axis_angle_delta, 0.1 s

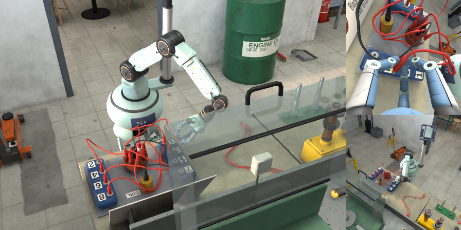R 460 58 187, -13 -72 -68, -98 18 0, 10, tips 0 -18 146, 9 8 144, -6 6 143. Base. Camera 1617 -423 1280, -74 29 -60, 38 92 -3

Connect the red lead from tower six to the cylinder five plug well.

position: 0.7 -1.2 -1.1; rotation: -0.95 0.19 -0.24 12.7; gripper: 1.0; thumb: 0.1 2.9 -1.8; index: -1.6 -2.3 -1.7; middle: 0.7 -1.8 -0.8
